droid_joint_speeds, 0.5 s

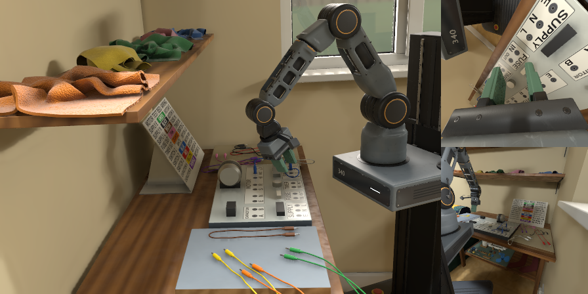R joints 6 24 116 -1 64 65, 387 -35 168, -41 2 -91, 86 35 -38, 34. Torso joints 498. Base. Camera 1025 1191 676, -32 -90 -31, -93 35 -6

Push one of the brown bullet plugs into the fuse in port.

[-0.18, 0.33, -0.45, 0.39, 0.40, -0.53, 0.64, 0.000, 0.000, 0.000, 0.000]
